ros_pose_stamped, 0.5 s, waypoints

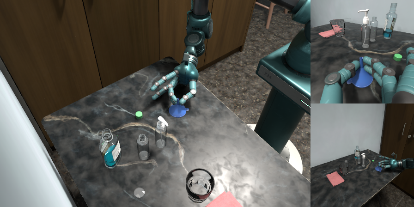R 515 -147 53, 77 59 -22, 61 -79 0, 6, tips 0 -14 145, 35 92 137, 12 9 147, -12 12 147, -35 94 136. Camera 960 374 862, -35 -53 -77, -82 57 -2
pose: {position: {x: 0.5153, y: -0.1471, z: 0.0526}, orientation: {x: -0.741, y: -0.252, z: -0.589, w: 0.200}}
gripper: {position: 0.0064}
thumb: {thumb_x: 0.0000, thumb_y: -0.0143, thumb_z: 0.1446}
index: {index_x: 0.0345, index_y: 0.0922, index_z: 0.1371}
middle: {middle_x: 0.0115, middle_y: 0.0091, middle_z: 0.1470}
ring: {ring_x: -0.0115, ring_y: 0.0116, ring_z: 0.1467}
little: {little_x: -0.0345, little_y: 0.0941, little_z: 0.1361}

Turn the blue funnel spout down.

pose: {position: {x: 0.5153, y: -0.1471, z: 0.0721}, orientation: {x: -0.748, y: -0.261, z: -0.579, w: 0.192}}
gripper: {position: 0.0000}
thumb: {thumb_x: 0.0000, thumb_y: -0.0106, thumb_z: 0.1431}
index: {index_x: 0.0345, index_y: 0.0889, index_z: 0.1397}
middle: {middle_x: 0.0115, middle_y: 0.0069, middle_z: 0.1460}
ring: {ring_x: -0.0115, ring_y: 0.0095, ring_z: 0.1458}
little: {little_x: -0.0345, little_y: 0.0901, little_z: 0.1388}
